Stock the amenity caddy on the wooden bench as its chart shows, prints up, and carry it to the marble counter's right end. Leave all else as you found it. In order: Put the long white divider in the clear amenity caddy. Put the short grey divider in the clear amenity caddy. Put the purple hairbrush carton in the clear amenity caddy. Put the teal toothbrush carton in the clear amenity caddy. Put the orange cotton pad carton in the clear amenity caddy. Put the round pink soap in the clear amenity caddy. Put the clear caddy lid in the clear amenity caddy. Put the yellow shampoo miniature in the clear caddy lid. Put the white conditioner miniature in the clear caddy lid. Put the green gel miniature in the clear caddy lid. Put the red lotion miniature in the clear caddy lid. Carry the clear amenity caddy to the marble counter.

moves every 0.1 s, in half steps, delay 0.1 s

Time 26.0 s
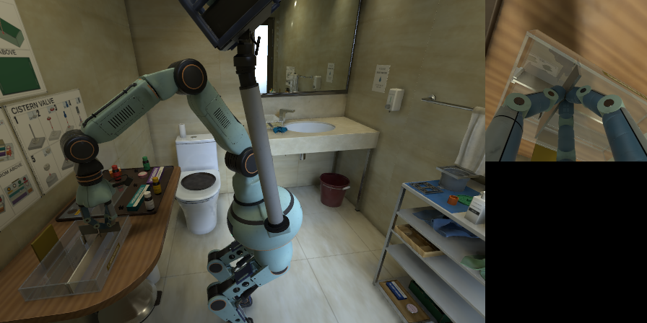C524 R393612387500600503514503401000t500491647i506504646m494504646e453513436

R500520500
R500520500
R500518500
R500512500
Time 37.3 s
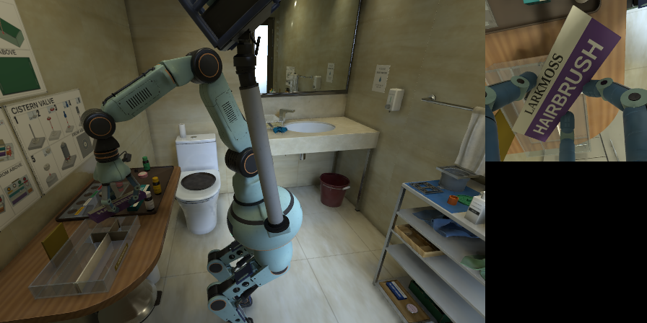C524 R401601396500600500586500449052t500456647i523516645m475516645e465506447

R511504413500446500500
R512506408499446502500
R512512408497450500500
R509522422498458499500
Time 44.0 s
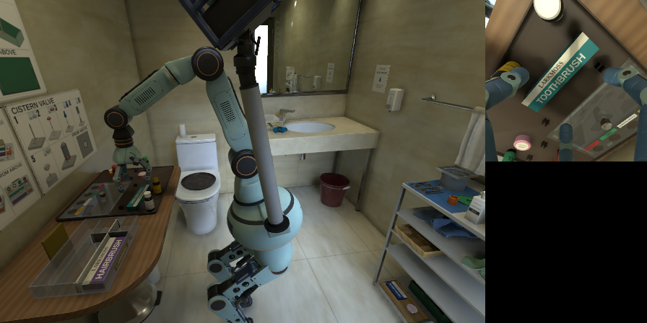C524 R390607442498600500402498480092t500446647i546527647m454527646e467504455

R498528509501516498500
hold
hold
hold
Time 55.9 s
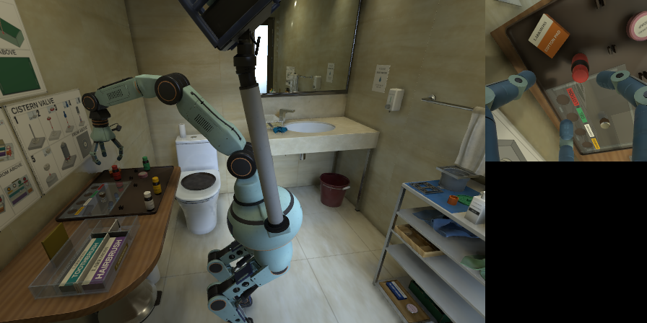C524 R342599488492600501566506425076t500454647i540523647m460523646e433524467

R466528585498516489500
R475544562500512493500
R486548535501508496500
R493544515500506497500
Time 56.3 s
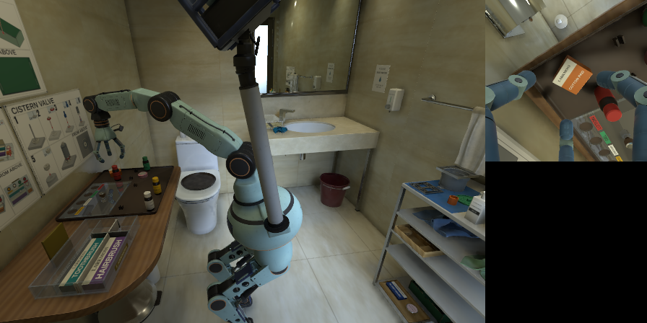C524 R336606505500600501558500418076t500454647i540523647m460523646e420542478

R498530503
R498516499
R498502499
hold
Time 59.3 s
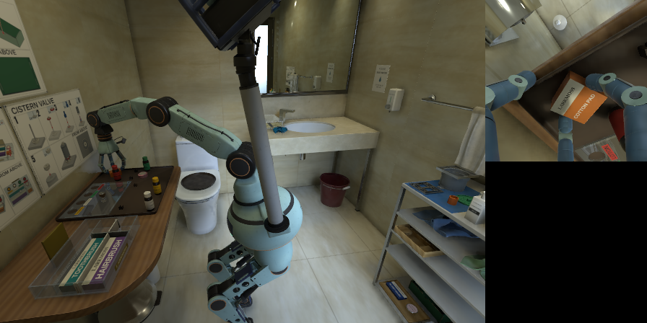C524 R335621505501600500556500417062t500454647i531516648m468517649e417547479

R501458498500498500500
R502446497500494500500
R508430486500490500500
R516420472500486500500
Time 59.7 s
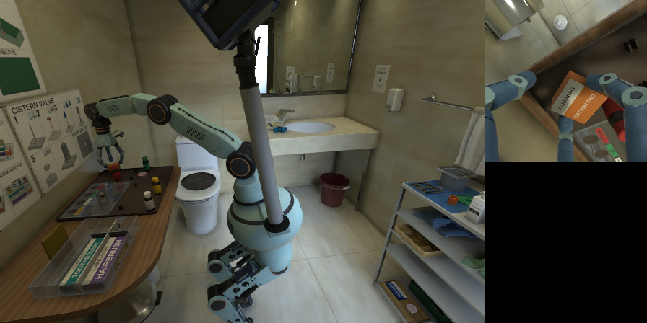C524 R336611504501600501559500419062t500454647i531516648m468517649e418545479

R528426451498482499500
R537438432498480499500
R543456417500478500500
R548470411500476500500
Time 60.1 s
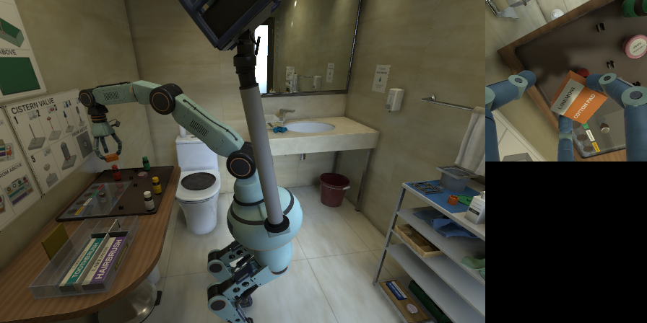C524 R342596492501600500569500428062t500454647i531516648m468517649e425534473

R550484408500476497500
R552494406500474497500
R550500405498474499500
R550504405500474500500
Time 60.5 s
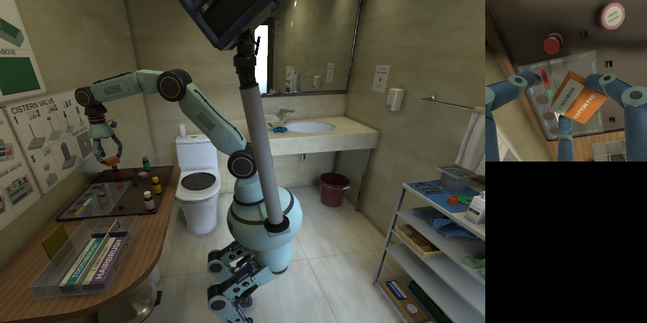C524 R353593472501600501582500443062t500454647i531516648m468517649e437521463

R550508408500474500500
R550510408498472499500
R550510408498472499500
R549510406498474499500
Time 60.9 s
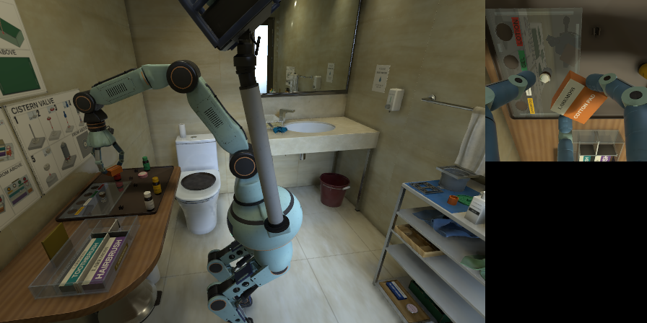C524 R365595452500600501592500461062t500454647i531516648m468517649e448513456

R550510405498474499500
R550510408498474499500
R549510409498474499500
R550512408498476499500
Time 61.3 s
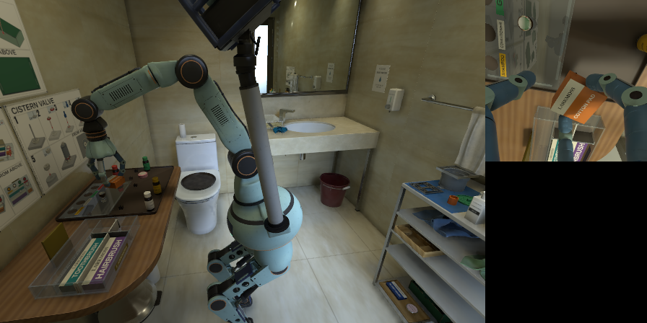C524 R376597431500600501598500480062t500454647i531516648m468517649e455509452

R550510405498476499500
R550510405498476499500
R549514409498480499500
R546516414498482499500
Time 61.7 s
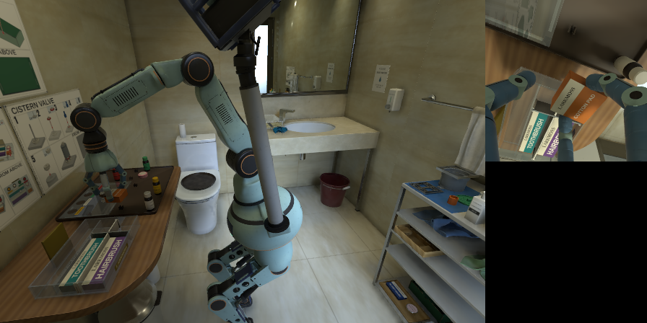C524 R387600411500600502600500498062t500454647i531516648m468517649e459508448

R539526429498486499500
R528536446498488499500
R515538471
R506534489497496500500
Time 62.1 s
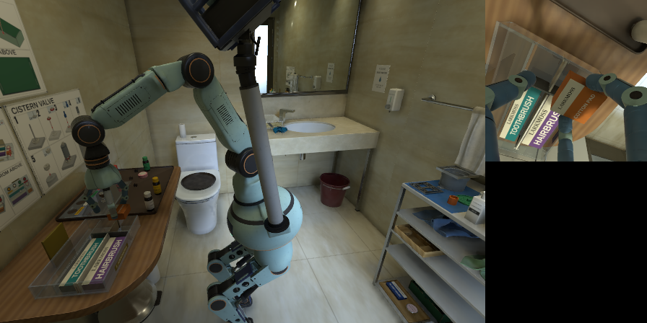C524 R394606397501600502600499508062t500454647i531516648m468517649e459509443

R502522497
hold
hold
hold
R502500501497502500500
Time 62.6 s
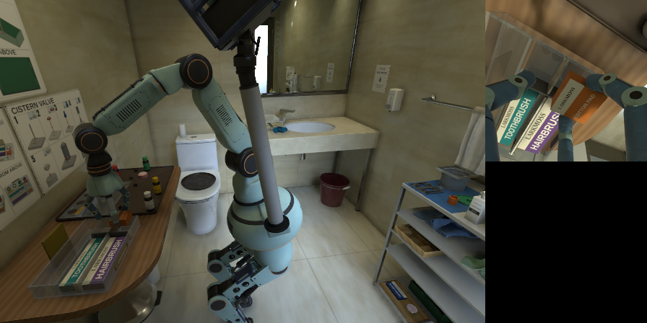C524 R395610396500600501600500509062t500454647i531516648m468517649e457510442

R503502502496502502500
R503510502
R502518501
R498520499
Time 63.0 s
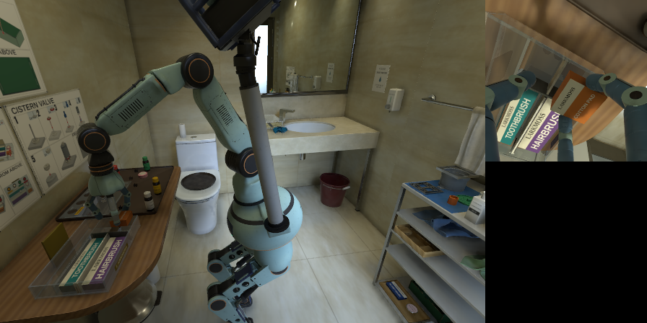C524 R395611396499600499600501508062t500454647i531516648m468517649e458509443

R500518500
R500510500
hold
hold
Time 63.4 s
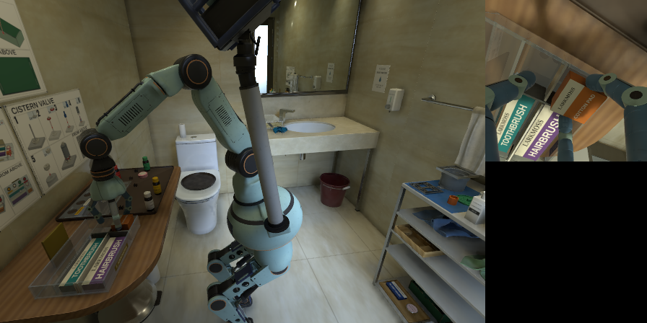C524 R395614396500600499600500508062t500454647i530516648m468517649e457510442

Ri496500499m504499499
Ri499500500m501500500
R500500500t500499500i501500500m499501500
R500496500t500496500i503502500m497502500
R500484500t500494500i505503500m496503500
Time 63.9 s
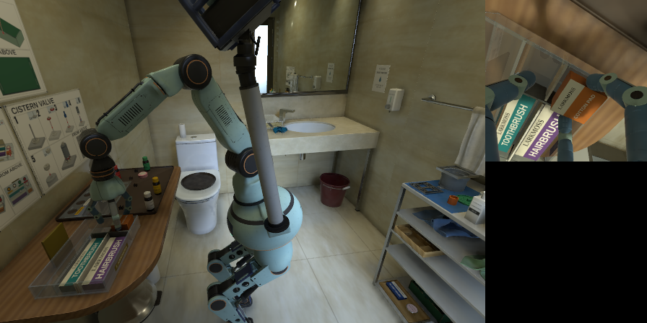C524 R395614396500600499600500508064t500453647i531516648m467517649e457510442

R500470503500502500500t500496500i511508499m489507498
R498462516499506502500t500501500i508506499m492505498
R495462534496510505500t500505500m496503498
R489472557496514509500i501501499
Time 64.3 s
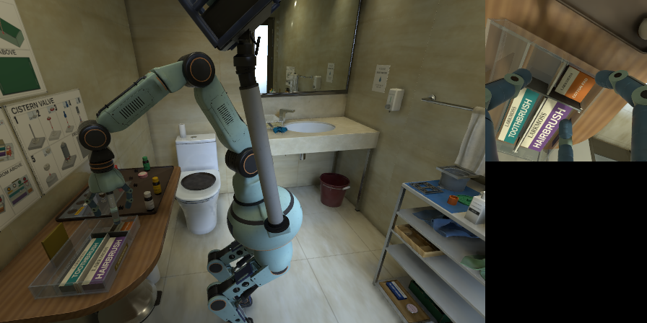C524 R395608398498600498600502505080t500450647i540523648m459523647e459508444

R486486577493520512500
R484498593492524517500m501500500
R482504599493528520500i499500500
R482506599493532520500
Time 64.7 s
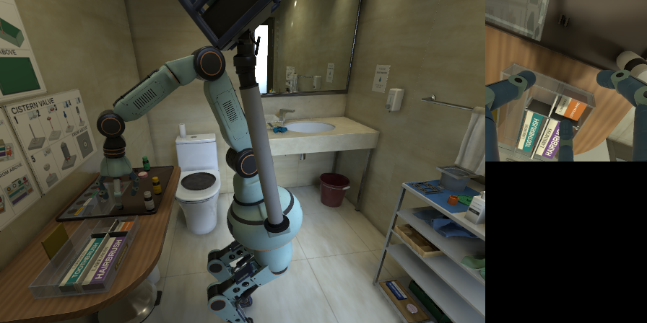C524 R391605416487599493599512489077t500453647i540523647m460523647e468504452

R482506599494532518500
R481506601497534513500
R481506601498536509500
R481506601500536503500
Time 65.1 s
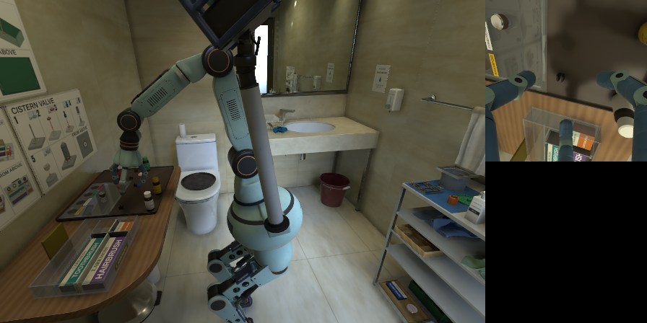C524 R387606437475596494591522464076t500454647i540523647m460523647e476502456

R480506603500536497500
R478506601502536491500
R476506600501534486500
R475506602499532482500
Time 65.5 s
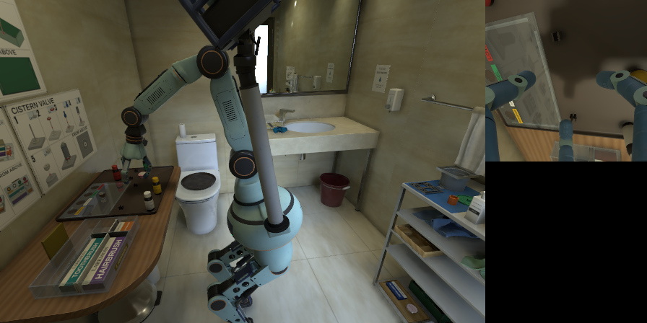C524 R383607460477597499579518441076t500454647i540523647m460523647e473502457

R476508600499532479500
R476508600500530477500
R477508596500526477500
R480508585501522483500
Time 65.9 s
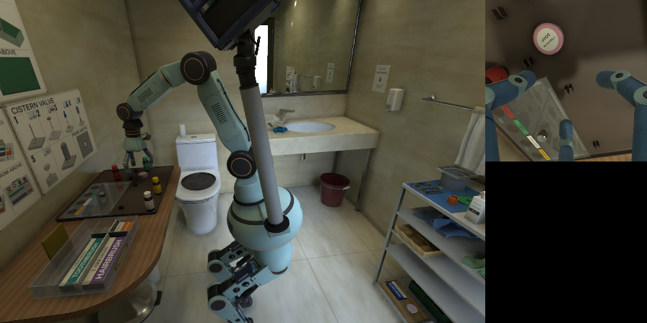C524 R378609481493600501565505424076t500454647i540523647m460523647e460507461

R485512569500516490500
R492518544499510494500
R496524522500506497500
R498516506501502498500
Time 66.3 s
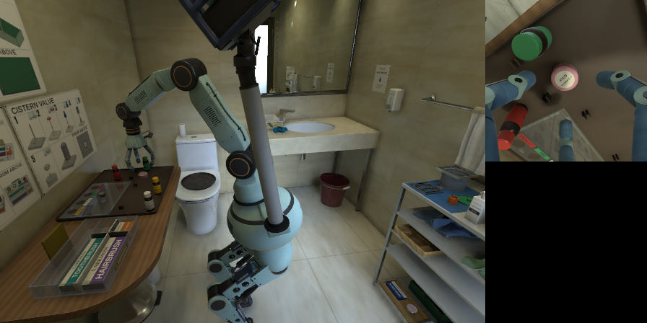C524 R375612494501600500557500418076t500454647i540523647m460523647e450512467

hold
hold
R500500500
R500502500t500506500i496497500m505497500
R498514499t500511500m509495500
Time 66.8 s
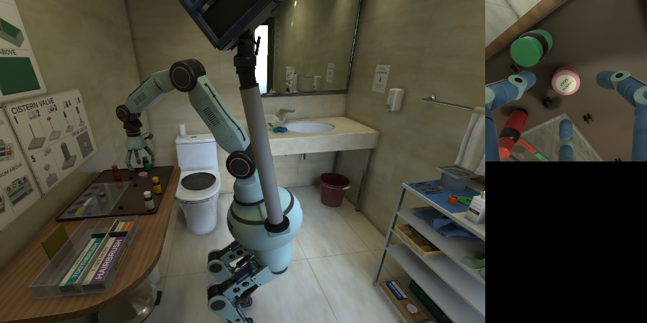C524 R375613494501600500557500418076t500454647i540523647m460523647e448513468

R498524496t500505500i496497500m505498500
R500532497t500505500i495497500m505497500
R500536497i495497500
R498532499499500502500t500504499i496498499m504497499
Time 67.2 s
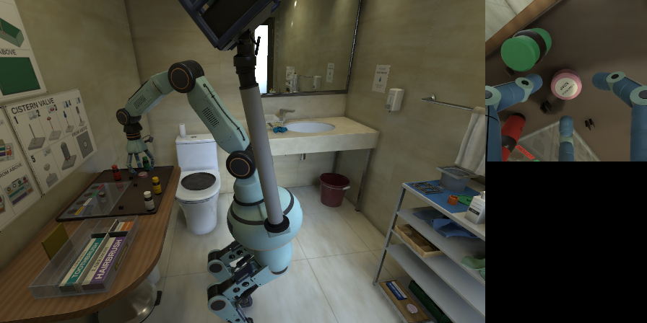C524 R375618494501600501557500418063t500461647i535520647m466520647e446514468

R500526500t500508498i492496497m509495497
R502516501t500501500i499499500m501500500
hold
hold
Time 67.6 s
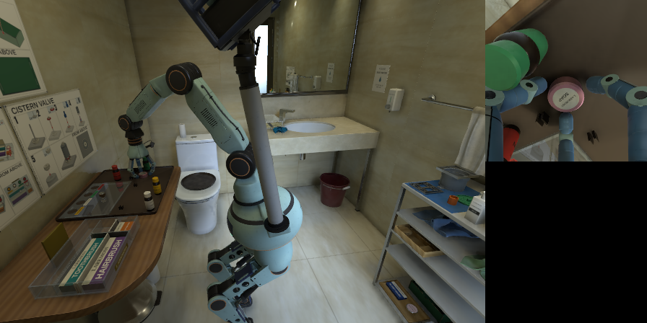C524 R375624494501600500557500418049t500468646i529517645m473516645e444516469

Ri501501500
Rt500505500i495498500m504497500
hold
Rt500505500
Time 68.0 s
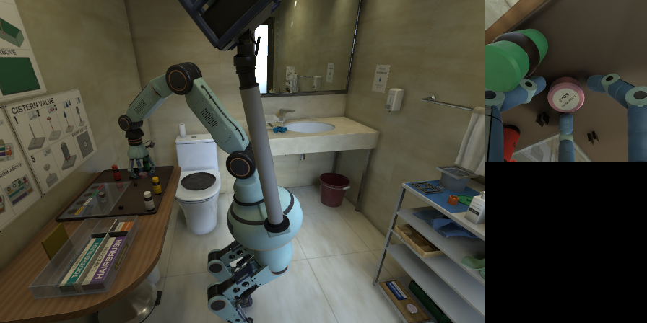C524 R375624494500600500557500418051t500467647i529517647m471517647e444516469

Rt500505500i496497500m504498500
Rt500505500i496497500m504498500
Rt500505500i496497500m504498500
Rt500505500i495497500m504498500
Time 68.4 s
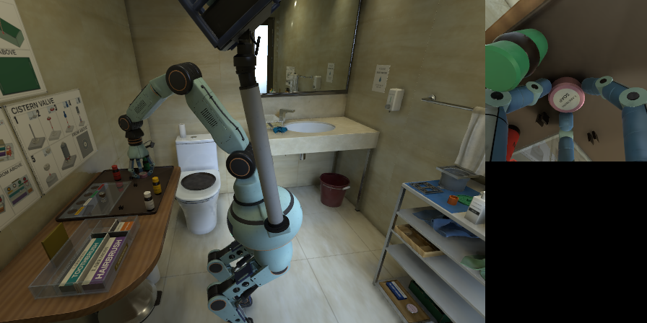C524 R375624494500600500557500418039t500473647i524514647m476514647e444515469

Rt500503499i496498499m504498499
Rt500506497i491495496m509495496
Rt500510495i486492493m514492493
R500498500t500511495i486492493
R500486500
R500472497t500510496
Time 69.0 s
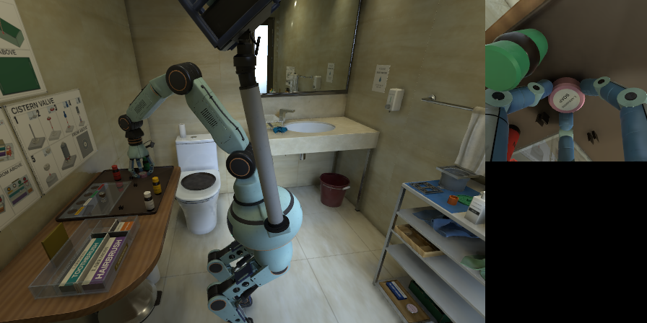C524 R375623494501600500557500418036t500475646i523513646m477513646e444515469

R501462488500498500500
R503460477500496500500
R504462452500494500500
R506472429498490499500
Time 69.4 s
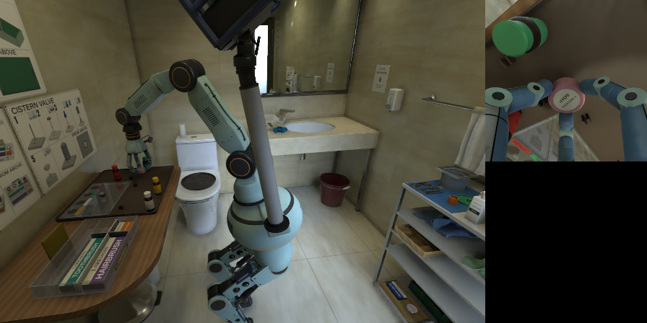C524 R375615490500600500558500419036t500475646i523513646m477513646e448513467

R509482409498488499500
R510492397500486500500
R510494394500484500500
R509494396498482499500
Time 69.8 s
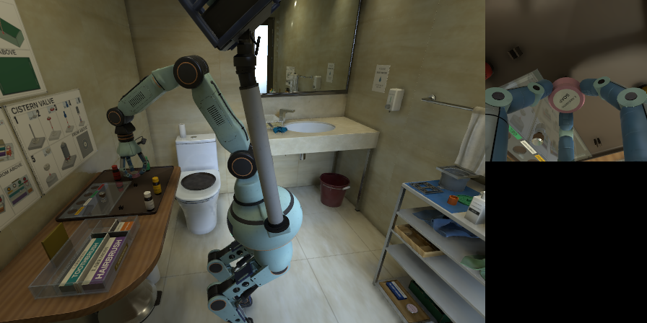C524 R377612470500600501566500425036t500475646i523513646m477513646e453510461

R509494396498482499500
R512494396498482499500
R512494396498480499500
R512494396498480499500
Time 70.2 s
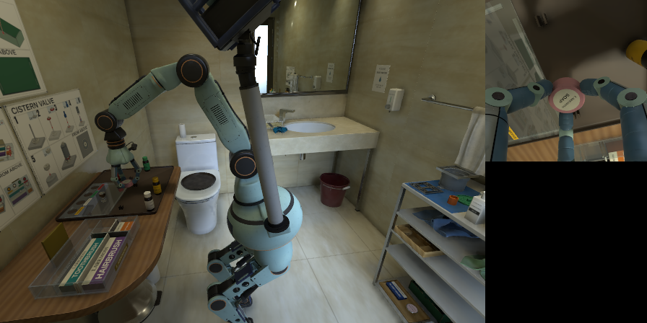C524 R380610447501600501576500435036t500475646i523513646m477513646e456508455

R509494396497482500500
R509494396497482500500
R509494396498482499500
R510494394500484500500
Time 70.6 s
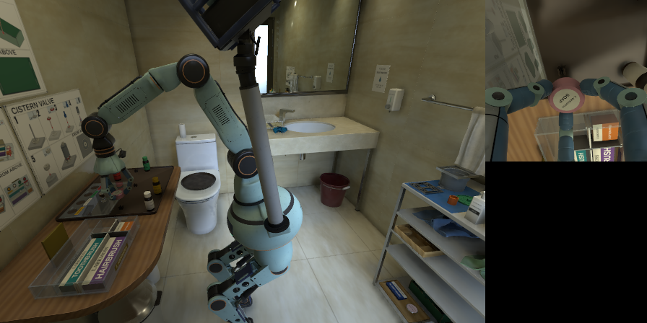C524 R382609424501600501584500446036t500475646i523513646m477513646e456509450

R510494397499486502500
R510494402497486500500
R509500419498488499500
R507508435498492499500
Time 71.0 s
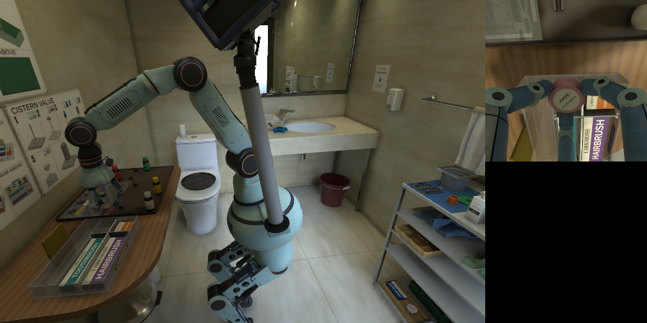C524 R384608403500600501590500456036t500475646i523513646m477513646e453511443

R503518460
R502522481497498500500
R499516494
hold
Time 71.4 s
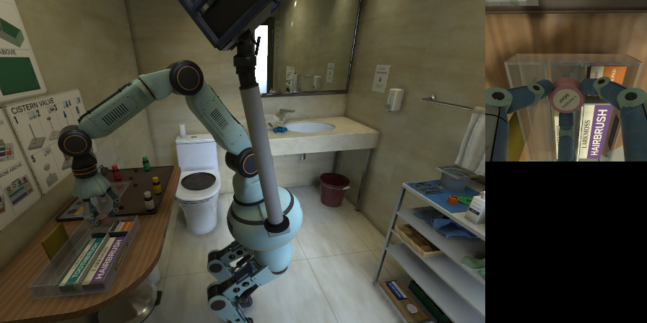C524 R385611395501600501591500459036t500475646i523513646m477513646e451514439

hold
hold
R500502500
R500506500497500500500
R500512500
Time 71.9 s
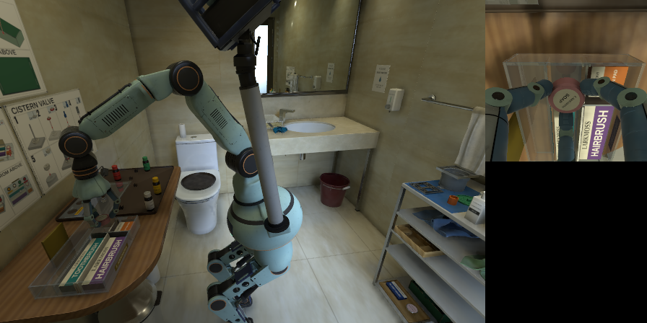C524 R385612395501600500591499459036t500475646i523513646m477513646e451514439

R500516500
R500516500
R500514500
hold
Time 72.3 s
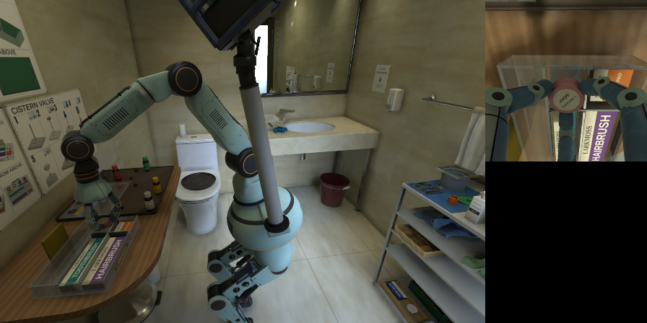C524 R385615395500600499591499459036t500475646i523513646m477513646e450514439

R500502500
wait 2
Rt500505499i493497498m507496498
Rt500499500i499500500m501500500
Rt500498500i502501500m498501500
Rt500496500i503502500m497502500
Rt500492500i507504500m493504500
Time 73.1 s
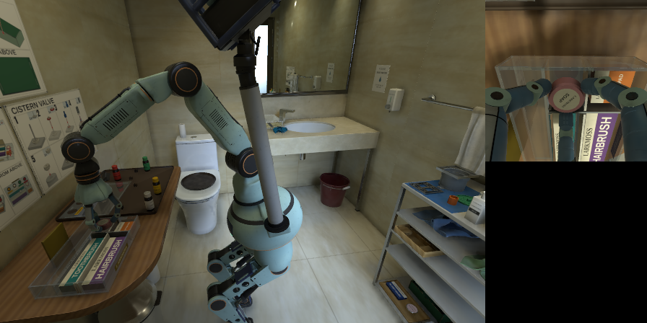C524 R385616395500600499591499459040t500472646i525514647m475514646e449515438

Rt500492500i507504500m493504500
Ri505503500m495503500
Rm498501500
hold
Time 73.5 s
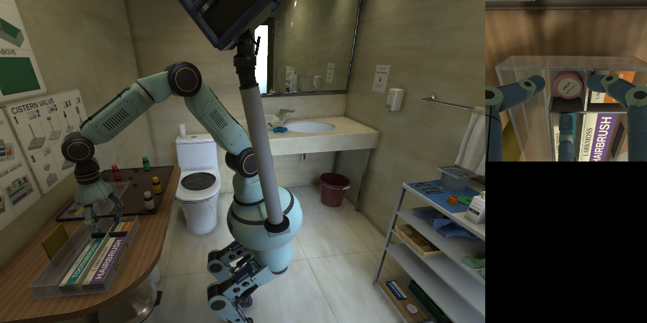C524 R385616395500600499591499459056t500464646i531518647m469518647e449515438

R500498500
R500490500
R500478500
R497468508499502502500
R489460517499504504500
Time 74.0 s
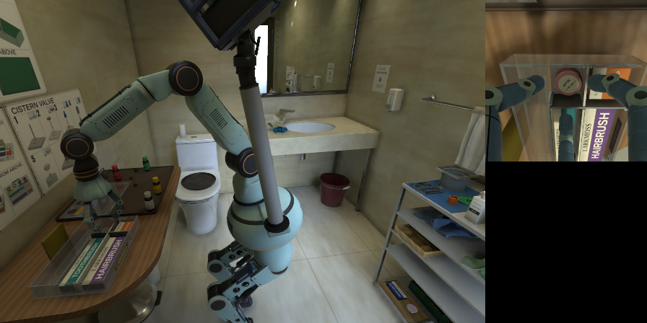C524 R385613395500600499591499459056t500464646i531518647m469518647e450514439

R482464534498508506500
R471476551496514509500
R462490566494518511500
R456498577493522515500
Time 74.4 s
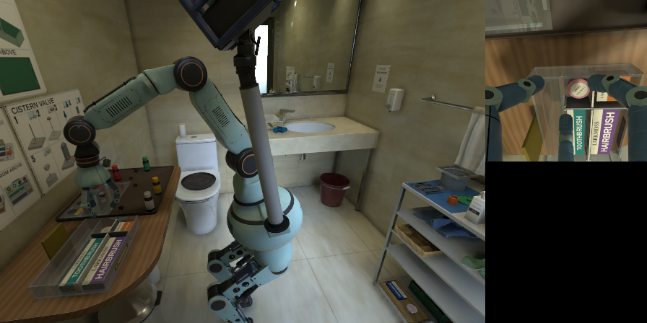C524 R380606404494600496587503451056t500464646i531518647m469518647e454511443

R453504585493524515500
R453504585492526514500
R451506584492526514500
R451506584493526512500
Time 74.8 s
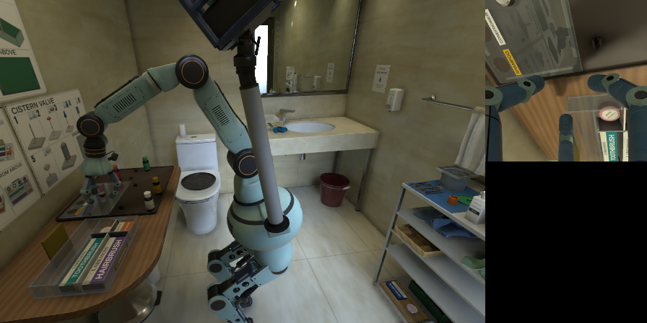C524 R369607422483598492576508436056t500464646i531518647m469518647e455509449

R453504582494524508500
R454504580492522507500
R457508576494520505500
R465510562495514504500
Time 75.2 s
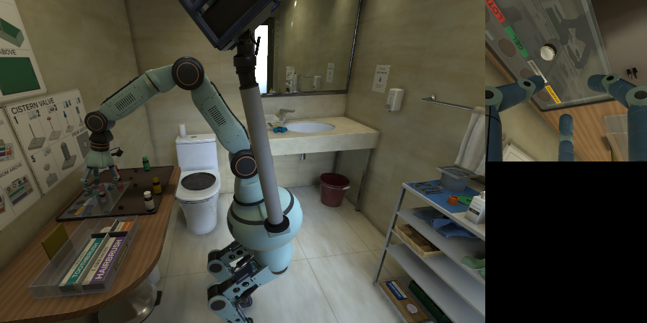C524 R358608439476597490563508423056t500464646i531518647m469518647e452510454

R476514542496508502500
R485520523499506502500
R493518510
R499510502
